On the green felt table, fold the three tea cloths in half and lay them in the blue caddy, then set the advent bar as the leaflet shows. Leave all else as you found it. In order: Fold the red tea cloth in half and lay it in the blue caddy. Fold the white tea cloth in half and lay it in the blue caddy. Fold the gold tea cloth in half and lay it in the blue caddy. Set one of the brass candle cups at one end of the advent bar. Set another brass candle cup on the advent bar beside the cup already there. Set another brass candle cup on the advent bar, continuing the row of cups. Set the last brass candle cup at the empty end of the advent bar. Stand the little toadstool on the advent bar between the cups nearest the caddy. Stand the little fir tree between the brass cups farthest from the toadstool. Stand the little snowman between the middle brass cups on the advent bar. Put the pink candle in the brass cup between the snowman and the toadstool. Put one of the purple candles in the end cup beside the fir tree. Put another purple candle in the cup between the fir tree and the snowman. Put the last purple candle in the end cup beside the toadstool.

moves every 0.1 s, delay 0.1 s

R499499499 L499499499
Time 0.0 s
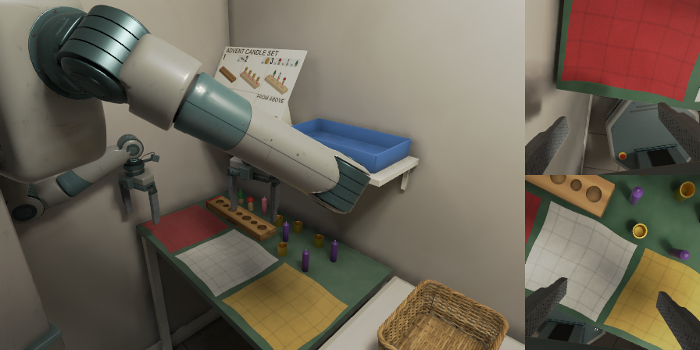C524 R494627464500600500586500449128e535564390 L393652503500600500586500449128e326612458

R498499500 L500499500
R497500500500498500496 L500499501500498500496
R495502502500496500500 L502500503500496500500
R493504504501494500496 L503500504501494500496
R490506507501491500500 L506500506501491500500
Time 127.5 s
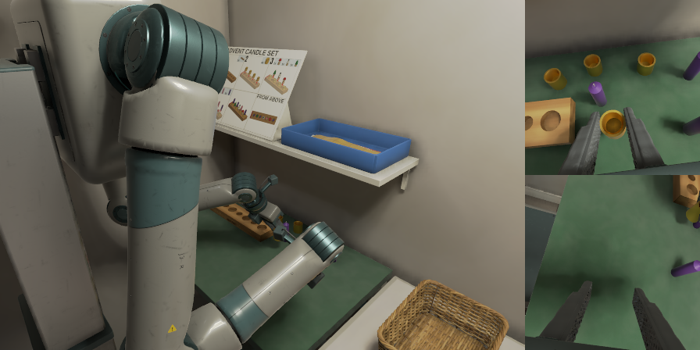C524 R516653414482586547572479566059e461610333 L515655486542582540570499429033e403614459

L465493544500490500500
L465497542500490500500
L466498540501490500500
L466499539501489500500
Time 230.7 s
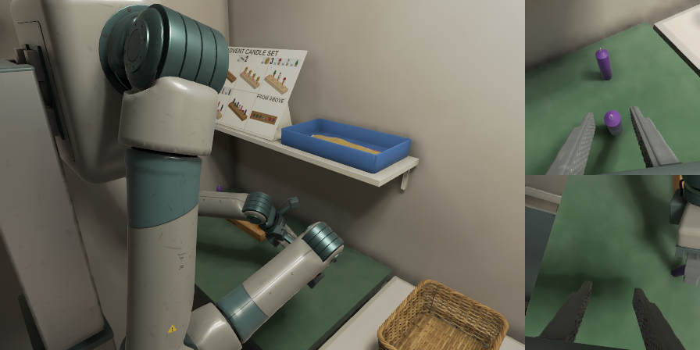C524 R516653414482586547572479566059e461610333 L536661458557579524539500408051e417610471

L499499500500500500494
hold
L499499500500500500494
hold
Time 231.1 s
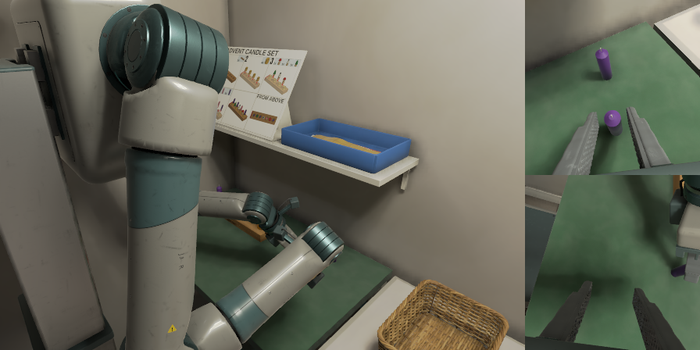C524 R516653414482586547572479566059e461610333 L536661459557579524539500408035e417610471

L499499499500500500494
hold
L499499500500500499494
hold
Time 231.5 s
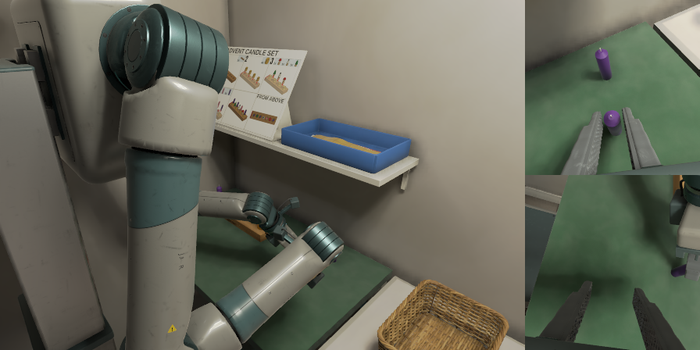C524 R516653414482587547572479566059e461610333 L536661458557579524539500408023e418610471

L498499500500500500494
hold
L499499500
hold
L499499500500500499494
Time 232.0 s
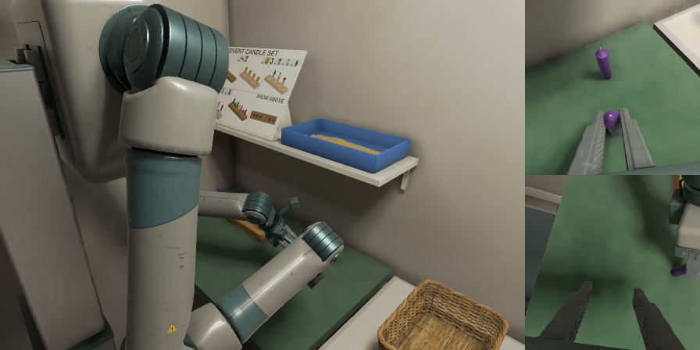C524 R516653414482587547572479566059e461610333 L536661458557579524539500408021e417610471

L499499500
hold
L499499500500500500500
hold
L499498500
L498496500
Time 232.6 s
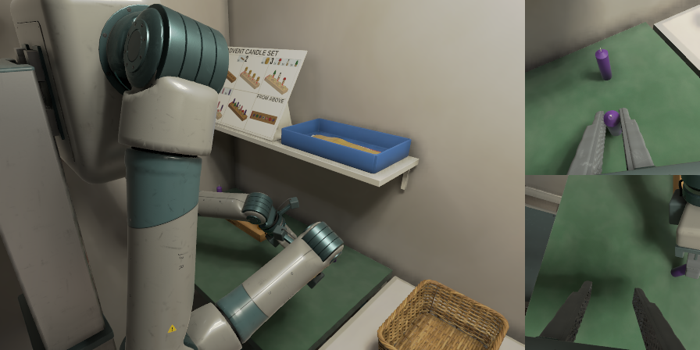C524 R516653414482587547572479566059e461610333 L536661458557579524539500408021e417610471

L498491500
L497486501500501500500
L495482502
L493479503
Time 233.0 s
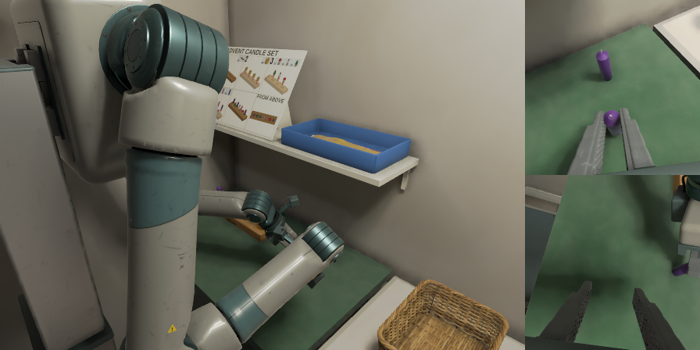C524 R516653414482586547572479566059e461610333 L535659458557579524538500408021e417610471

L489478506500498500500e496500509
L483479510500496500500e491501508
L474480517500492500500
L464481524500487500500
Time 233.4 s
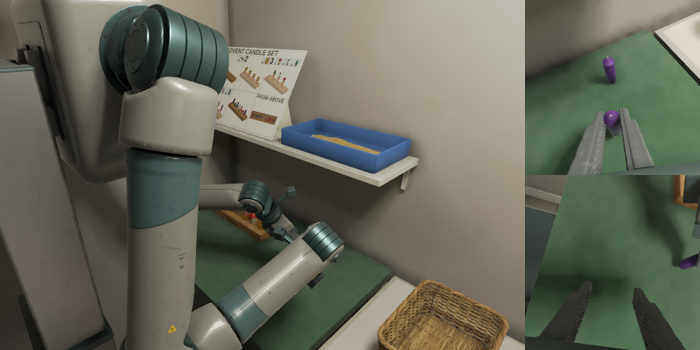C524 R516653414482586547572479566059e461610333 L532653460557579524539500408021e415610474

L457483531500483500500
L453486535500481500500e470505499
L453489537500481500500e470503501
L455493538501482500500e471502503
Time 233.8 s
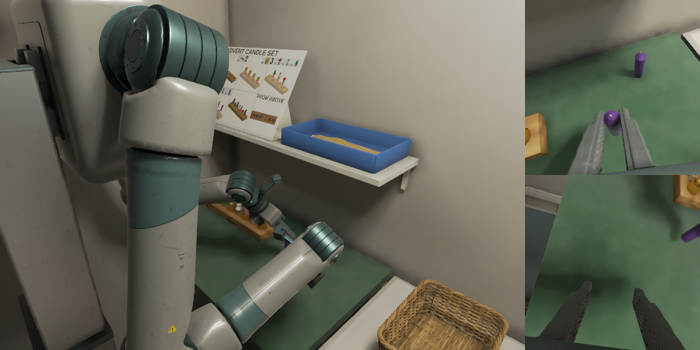C524 R516653414482586547572479566059e461610333 L520647469552579533554499416021e407612474

L457495538501484500500e472501503
L459496538501484501500e473501505
L459496538500485501500
L459496538500485500500
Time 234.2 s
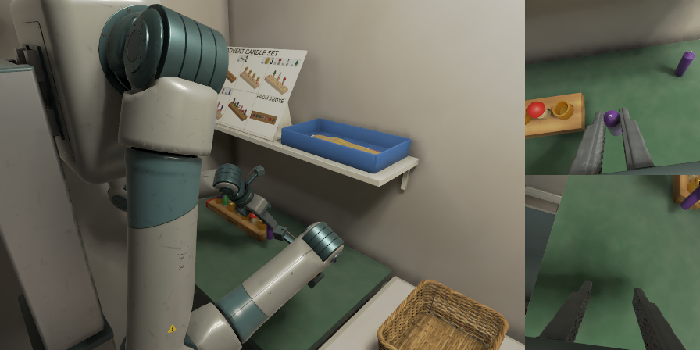C524 R516653414482586547572479566059e461610333 L506645482544579542569500428021e397612476

L459498539500485500500
L459498539501485500500e473497507
L459498539501485500500e475496509
L460498539501485500500
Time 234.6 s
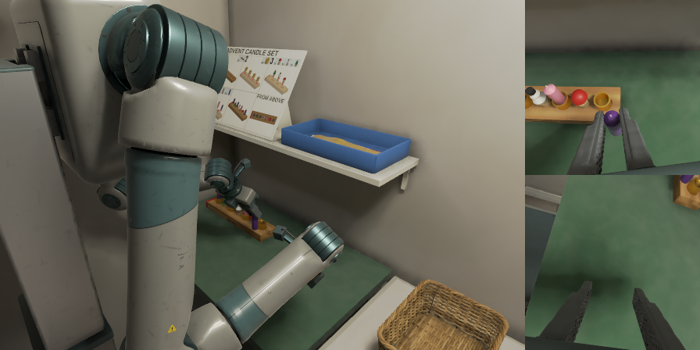C524 R516653414482586547572479566059e461610333 L493644496537579549580500440021e388612478

L460499540500485500500
L460499542500484500500
L461499543501484500500e482496509
L463499543501484500500e484495510
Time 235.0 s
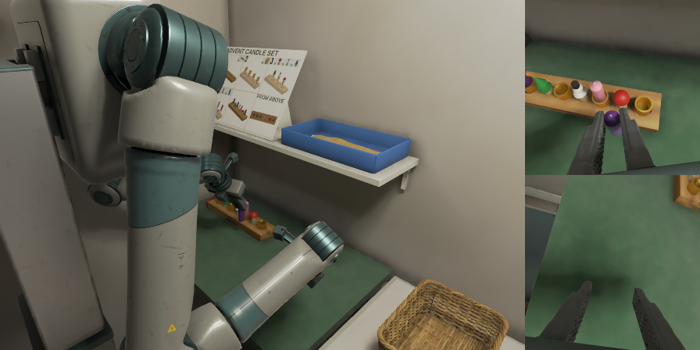C524 R516653414482587547572479566059e461610333 L480644509528579555589500455021e380610481

L466499543501485501500e487495512
L470499543500487500500e489494512
L477499542500489500500e493494514
L485500543500492500500
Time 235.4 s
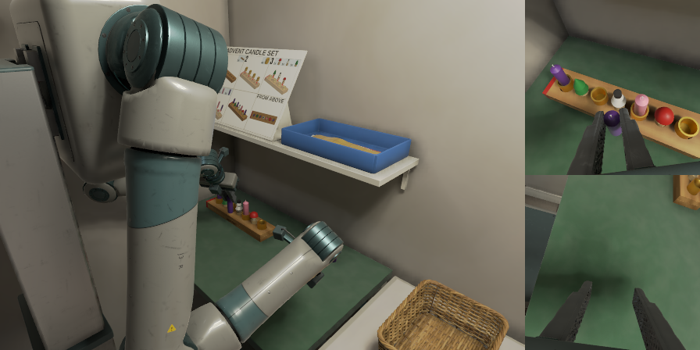C524 R516653415482587547572479566059e461610333 L469644524517579559596500471021e375609484

L494501540501494500500
L502502535
L507503526500498500500
L510504520
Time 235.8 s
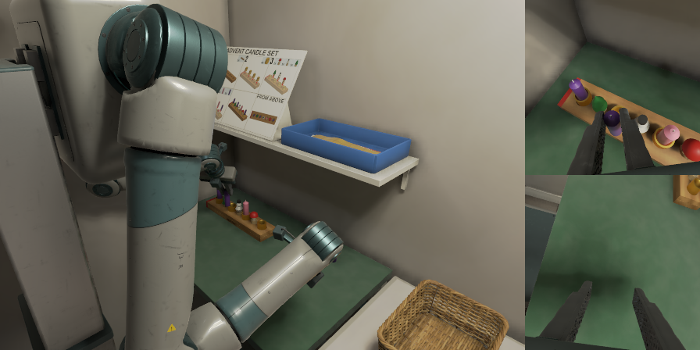C524 R516653415482587547572479566059e461610333 L466645538513579560598500479021e375607489

L509504513
L507504508
L504501504
L502500502
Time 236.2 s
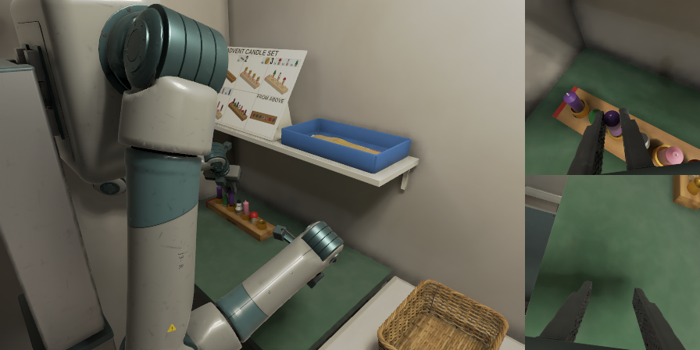C524 R516653415482587547572479566059e461610333 L470647543512579560598500480021e378607492

hold
hold
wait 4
L499499498
hold
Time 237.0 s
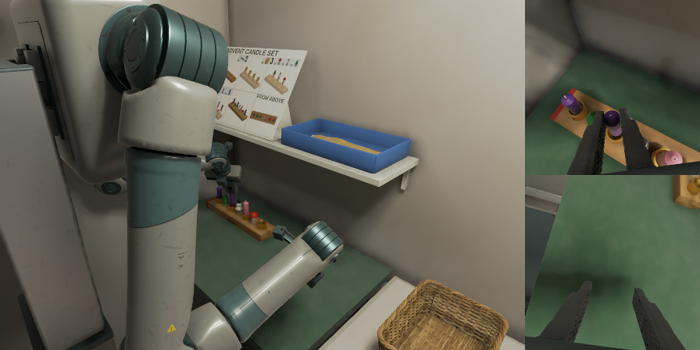C524 R516653415482587547572479566059e461610333 L470647544512579560598500480021e379607492

hold
L500499499
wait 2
L499500499
hold
L499502499
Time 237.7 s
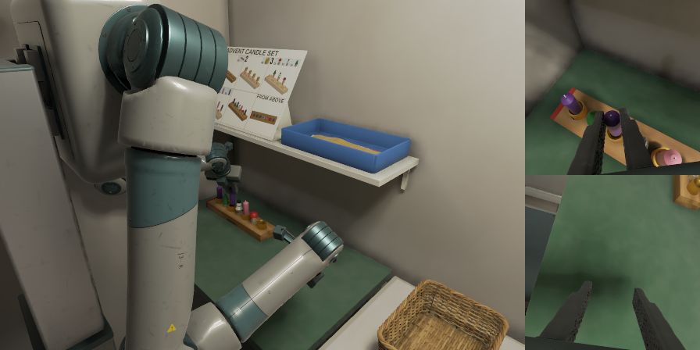C524 R516653415482587547572479566059e461610333 L471647544512579560598500480021e379607492

L499503499
L499505499
L499505499
L499505500
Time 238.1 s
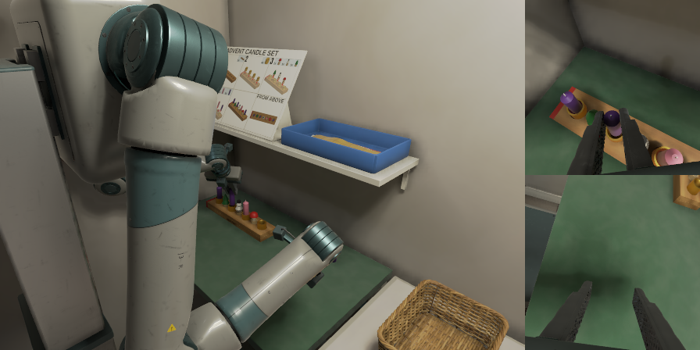C524 R516653415482587547572479566059e461610333 L470648544512579560598500480021e379607491

L500505500
L500505500
L500505499
L499505499
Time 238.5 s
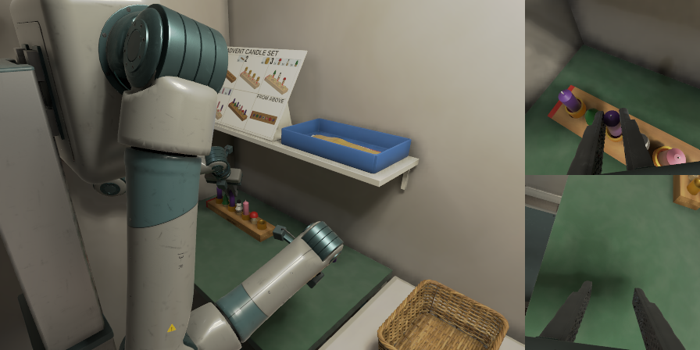C524 R516653415482587547572479566059e461610333 L470650544512579560598500480021e379607491

L499505499
L499505499e500499502
L500505499
L500505500
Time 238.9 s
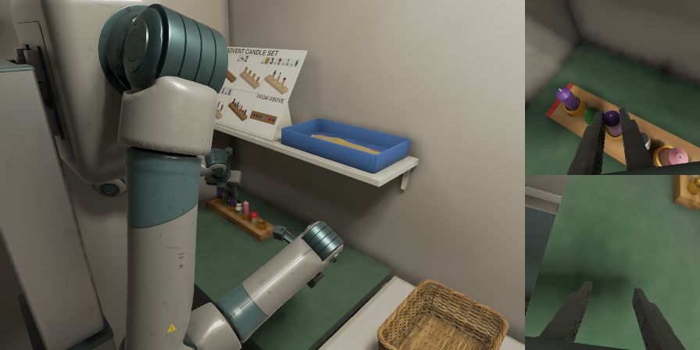C524 R516653415482587547572479566059e461610333 L470652544512579560598500480021e379607490

L500505500
L499505500
L499505499
L499504499
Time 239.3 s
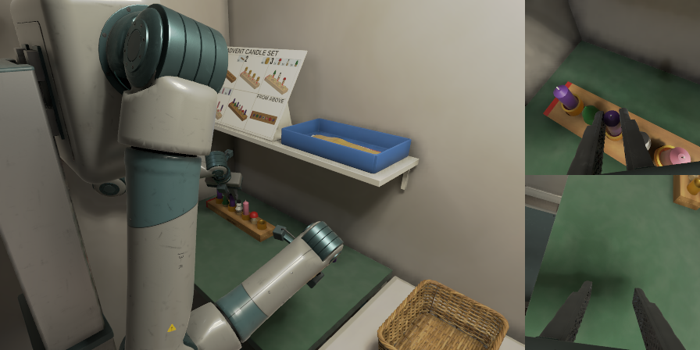C524 R516653415482587547572479566059e461610333 L470654544512579560598500480021e378607490

L499499499
hold
hold
hold
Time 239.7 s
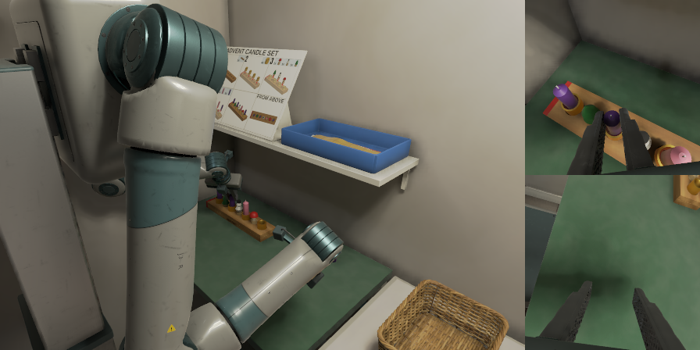C524 R516653414482587547572479566059e461610333 L470654544512579560598500480021e378607490

hold
hold
L500499500500500500513
hold
hold
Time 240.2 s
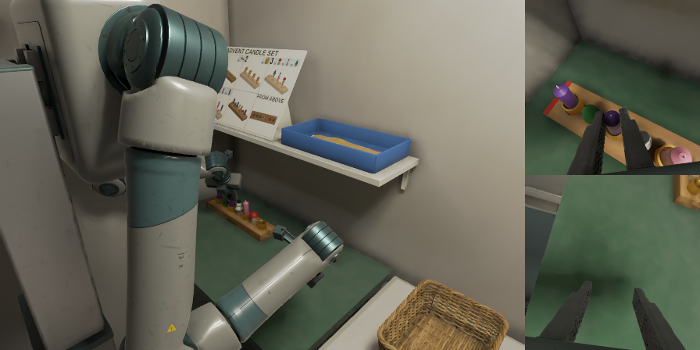C524 R516653415482587547572479566059e461610333 L470654544512579560598500480022e378607490

L499499499
hold
L499497498
L499495497
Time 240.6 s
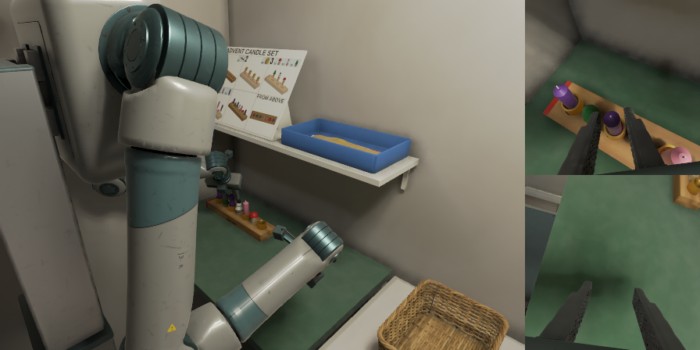C524 R516653415482587547572479566059e461610333 L470654544512579560598500480034e378607490

L498490494
L497486490501499500500
L497484485
L498485479501500500506
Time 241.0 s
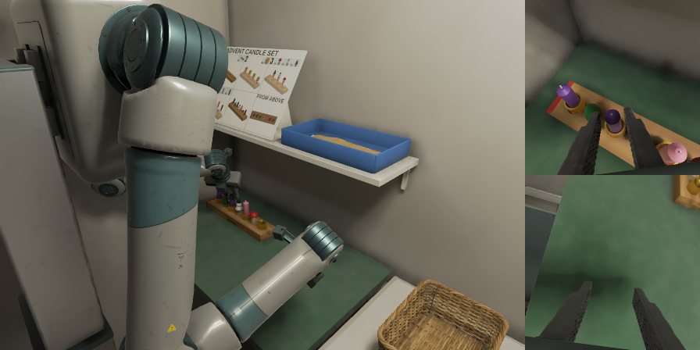C524 R516653415482587547572479566059e461610333 L470651542512579560598500480034e378607490

L500489470500503500500
L502492462500506500509
L508495453500511500500e493503487
L514496447500514500500e495503487
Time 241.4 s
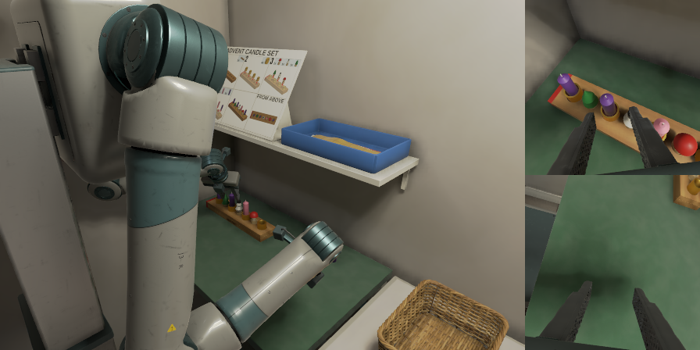C524 R516653415482587547572479566059e461610333 L470648532514579560597500476048e377608486

L523498447500516500500e502504489
L531499451500516500500e512505489
L538500456500515500500e520505490
L542501458500514500500e526505490
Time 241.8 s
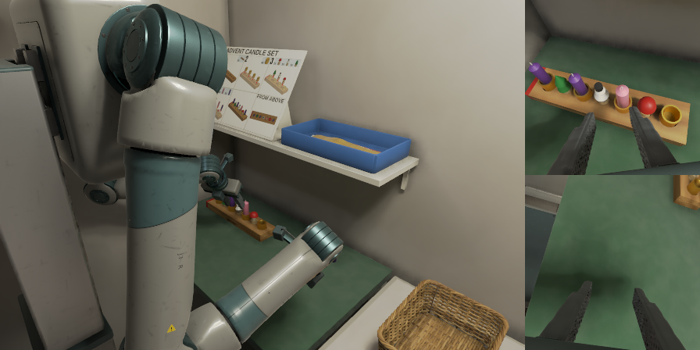C524 R516653414482587547572479566059e461610333 L477647515525579557592501460048e377610482

L544501458500513500500e529505490
L545502458500513500500e531505490
L546502458499513500500e533504490
L546503459499514500500e533503490
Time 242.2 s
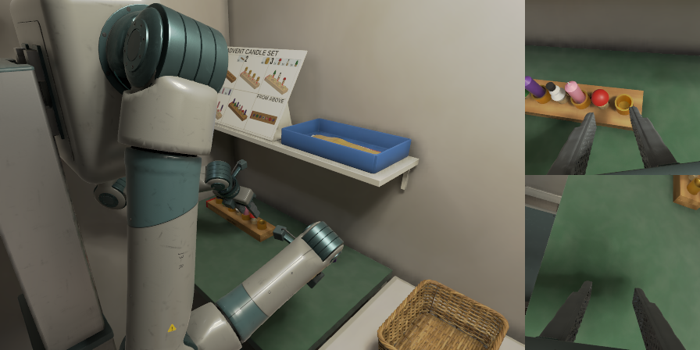C524 R516653414482587547572479566059e461610333 L492648501533578553584501446048e386611478

L547503460499514499500e533502491
L546503461500514499500e533501492
L546503462500515499500e533500494
L547503464500515500500e534498496
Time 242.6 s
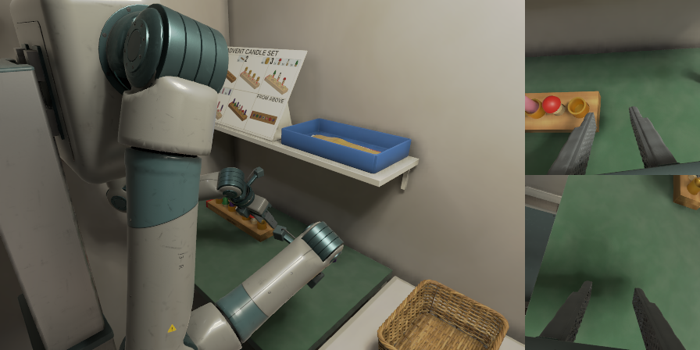C524 R516653414482587547572479566059e461610333 L507649487541579547575501434048e397612474

L550504465499517500500e536496499
L554505467499519500500e539494502
L558506470499520500500e541491505
L559507473500520500500e543489506
